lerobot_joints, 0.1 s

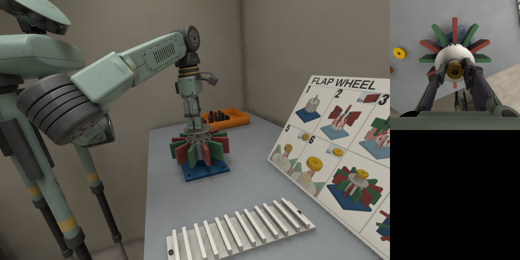R joints 82 108 -62 118 -60 105 75, 571 -112 168, 0 0 -100, -51 -86 0, 37. Torso joints 618. Base. Camera 464 -685 349, 16 93 -34, 97 -22 -14
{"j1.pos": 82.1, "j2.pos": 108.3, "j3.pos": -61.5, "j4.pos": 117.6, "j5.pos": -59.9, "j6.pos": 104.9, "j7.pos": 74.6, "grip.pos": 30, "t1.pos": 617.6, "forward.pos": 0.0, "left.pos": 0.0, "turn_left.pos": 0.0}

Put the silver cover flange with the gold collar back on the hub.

{"j1.pos": 82.2, "j2.pos": 107.9, "j3.pos": -62.0, "j4.pos": 118.1, "j5.pos": -60.3, "j6.pos": 104.4, "j7.pos": 74.7, "grip.pos": 22, "t1.pos": 617.7, "forward.pos": 0.1, "left.pos": 0.1, "turn_left.pos": 0.0}
